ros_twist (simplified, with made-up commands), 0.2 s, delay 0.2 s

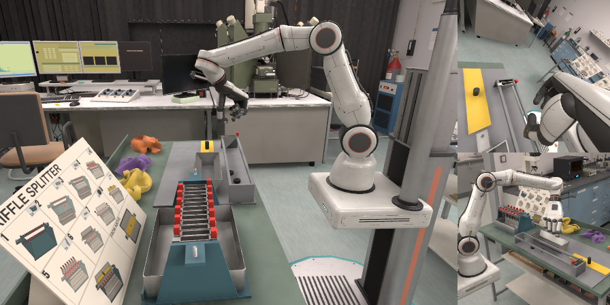R 496 -272 187, -1 1 -100, -74 -67 0, 14, tips 24 42 154, 25 91 157, 9 62 106, -14 58 94, -30 55 85. Base. Camera 555 970 509, -4 -94 -35, -100 4 1

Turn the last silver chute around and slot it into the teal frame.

twist: {linear: {x: -0.038, y: -0.144, z: -0.033}, angular: {x: 0.02, y: -0.01, z: -0.71}}
gripper: {position: 0.013}
thumb: {thumb_x: 0.000, thumb_y: 0.000, thumb_z: 0.000}
index: {index_x: 0.000, index_y: 0.000, index_z: 0.000}
middle: {middle_x: 0.000, middle_y: 0.000, middle_z: 0.000}
ring: {ring_x: 0.000, ring_y: 0.000, ring_z: 0.000}
little: {little_x: 0.000, little_y: 0.000, little_z: 0.000}
cmd_vel: {linear: {x: 0.000, y: 0.000}, angular: {z: 0.00}}
